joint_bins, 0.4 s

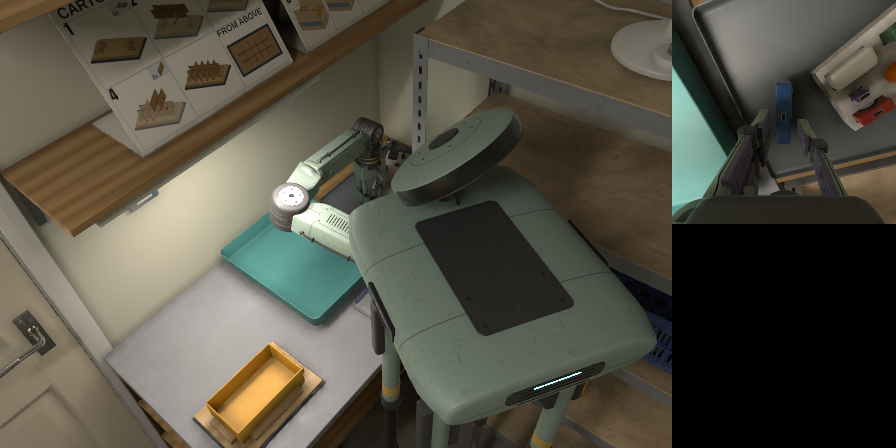R joints -54 106 88 111 -105 -86 -70, 682 -26 77, 0 0 -100, 22 -98 0, 34. Torso joints 619. Base. Camera -563 380 1300, 68 -15 -71, -30 -95 -9

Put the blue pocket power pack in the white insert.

129 122 135 129 136 132 127 35 128 128 128 128
